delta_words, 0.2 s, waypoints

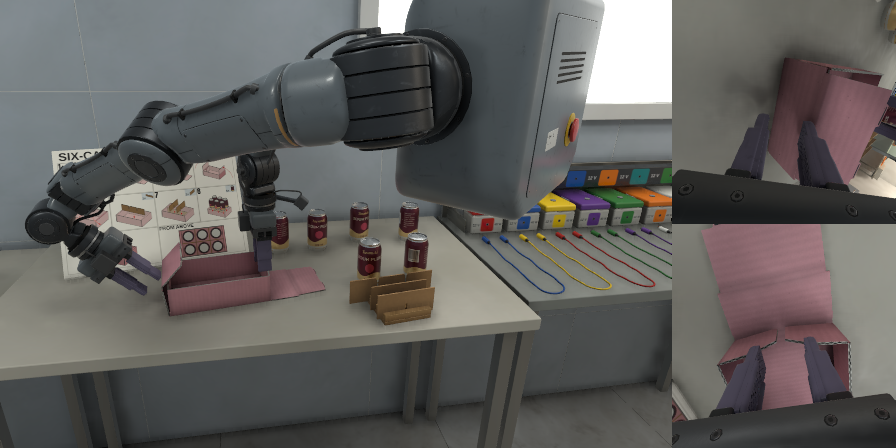R -153 444 913, 0 100 0, 31 0 -95, 41. L -377 458 838, 65 71 25, 67 -70 24, 32. Base. Camera 511, 1 36 93, 100 -2 0

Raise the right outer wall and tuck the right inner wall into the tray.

R right 1 down 8 near 2 tipaway 0 open 2 L right 7 up 13 tipaway 5 ccw 5 tipleft 2 open 1 B500500500
